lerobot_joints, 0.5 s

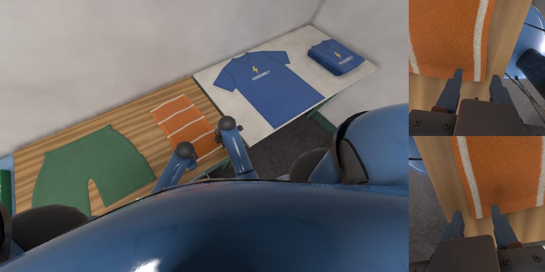R joints -8 -7 113 0 -106 -101, 385 -175 214, 0 -1 -100, 94 33 0, 45. L joints -41 -9 116 0 -106 -28, 301 23 215, 0 0 -100, -94 -35 0, 45. Torso joints 724. Base. Camera 90 -12 988, 42 -9 -90, -20 -98 0
{"right_j1.pos": -7.8, "right_j2.pos": -7.0, "right_j3.pos": 113.3, "right_j4.pos": -0.4, "right_j5.pos": -106.3, "right_j6.pos": -101.5, "right_grip.pos": 48, "left_j1.pos": -41.3, "left_j2.pos": -9.3, "left_j3.pos": 115.6, "left_j4.pos": -0.3, "left_j5.pos": -106.2, "left_j6.pos": -28.4, "left_grip.pos": 48, "t1.pos": 724.3, "forward.pos": 0.0, "left.pos": 0.0, "turn_left.pos": 0.0}

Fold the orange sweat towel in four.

{"right_j1.pos": -7.8, "right_j2.pos": -7.3, "right_j3.pos": 113.2, "right_j4.pos": 0.0, "right_j5.pos": -105.7, "right_j6.pos": -102.2, "right_grip.pos": 48, "left_j1.pos": -41.5, "left_j2.pos": -9.6, "left_j3.pos": 115.5, "left_j4.pos": -0.2, "left_j5.pos": -105.8, "left_j6.pos": -28.6, "left_grip.pos": 48, "t1.pos": 724.3, "forward.pos": -0.2, "left.pos": -0.1, "turn_left.pos": 0.0}
